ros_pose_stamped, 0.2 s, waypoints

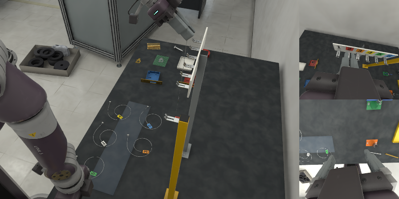R 346 -49 182, 0 0 -100, 0 -100 0, 94. L 588 335 498, 74 -12 -66, -16 -99 0, 7. Camera 571 -275 880, -10 67 -74, 99 15 0
right_pose: {position: {x: 0.3465, y: -0.0487, z: 0.1817}, orientation: {x: 1.000, y: 0.000, z: -0.001, w: 0.001}}
right_gripper: {position: 0.0940}
left_pose: {position: {x: 0.5875, y: 0.3349, z: 0.4979}, orientation: {x: 0.909, y: -0.073, z: 0.408, w: 0.033}}
left_gripper: {position: 0.0071}

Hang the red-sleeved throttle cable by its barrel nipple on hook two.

right_pose: {position: {x: 0.3464, y: -0.0486, z: 0.1817}, orientation: {x: 1.000, y: 0.000, z: -0.001, w: 0.000}}
left_pose: {position: {x: 0.5876, y: 0.3349, z: 0.4978}, orientation: {x: 0.909, y: -0.073, z: 0.408, w: 0.033}}
left_gripper: {position: 0.0058}
